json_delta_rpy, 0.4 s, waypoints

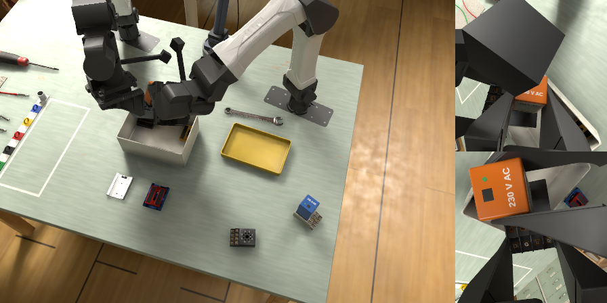R 363 -30 151, 28 17 -95, 42 87 28, 55. L 298 -11 161, -5 -77 -63, -65 51 -56, 34. Camera 745 414 904, -43 -22 -87, -47 89 1

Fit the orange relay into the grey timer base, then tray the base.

{"right": {"position": {"x": 0.6, "y": -0.7, "z": -1.7}, "rotation": {"roll": -0.3, "pitch": 0.2, "yaw": -0.2}, "grip": 0.61}, "left": {"position": {"x": 1.1, "y": 0.9, "z": -1.5}, "rotation": {"roll": -1.1, "pitch": 0.4, "yaw": -1.1}, "grip": 0.33}}
